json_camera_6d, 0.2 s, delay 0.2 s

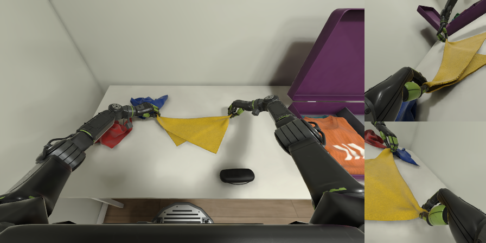R 289 -36 816, -27 59 76, -65 -69 31, 0, tips 16 41 125, 22 52 126, 8 50 126, -12 47 122, -28 49 110. L -160 -27 808, 37 39 85, -76 64 4, 0, tips 17 -57 121, 21 -70 127, 4 -62 123, -13 -60 122, -27 -62 109. Base. Head 0 52. Camera 675, 0 -61 -79
{"right": {"position": [0.289, -0.036, 0.816], "rotation": [-0.710, 0.413, -0.571, -0.651, -0.693, 0.309], "gripper": 0.000, "thumb": [0.016, 0.041, 0.125], "index": [0.022, 0.052, 0.126], "middle": [0.008, 0.050, 0.126], "ring": [-0.012, 0.047, 0.122], "little": [-0.028, 0.049, 0.110]}, "left": {"position": [-0.160, -0.027, 0.808], "rotation": [0.530, 0.659, -0.533, -0.764, 0.644, 0.037], "gripper": 0.000, "thumb": [0.017, -0.057, 0.121], "index": [0.021, -0.070, 0.127], "middle": [0.004, -0.062, 0.123], "ring": [-0.013, -0.060, 0.122], "little": [-0.027, -0.062, 0.109]}, "base": [0.000, 0.000, 0.000], "head": [0.001, 0.906]}

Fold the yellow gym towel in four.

{"right": {"position": [0.290, -0.036, 0.816], "rotation": [-0.711, 0.413, -0.570, -0.651, -0.693, 0.310], "gripper": 0.025, "thumb": [0.015, 0.023, 0.124], "index": [0.021, 0.070, 0.126], "middle": [0.004, 0.074, 0.127], "ring": [-0.013, 0.072, 0.123], "little": [-0.029, 0.073, 0.110]}, "left": {"position": [-0.160, -0.027, 0.807], "rotation": [0.531, 0.659, -0.532, -0.763, 0.645, 0.037], "gripper": 0.000, "thumb": [0.020, -0.084, 0.103], "index": [0.020, -0.043, 0.117], "middle": [0.004, -0.058, 0.122], "ring": [-0.013, -0.060, 0.122], "little": [-0.027, -0.062, 0.109]}, "base": [0.000, 0.000, 0.000], "head": [-0.001, 0.907]}
